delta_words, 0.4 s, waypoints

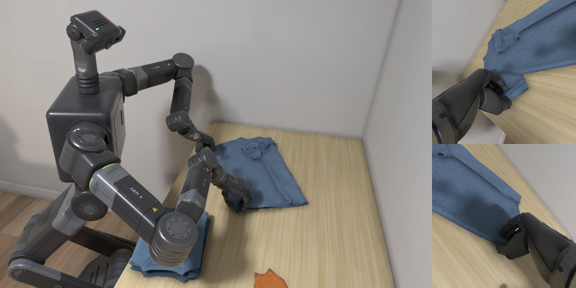R 61 776 841, 1 100 1, 99 -2 11, 24, tips 15 28 125, 21 67 126, 4 66 125, -12 63 122, -28 69 109. L -51 775 1118, 0 100 -1, -83 -1 -56, 22, tips 15 -29 125, 21 -66 126, 4 -66 125, -12 -62 122, -28 -68 109. Base. Camera 791, 0 54 84, 100 1 0

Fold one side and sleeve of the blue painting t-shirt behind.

R right 2 down 4 near 1 tipleft 1 close 16t500508500i500490500m500493501r500490500l500491500 L right 1 down 3 away 2 tipleft 1 close 16t500492500i500510500m500509501r500508500l501510500 B500500500
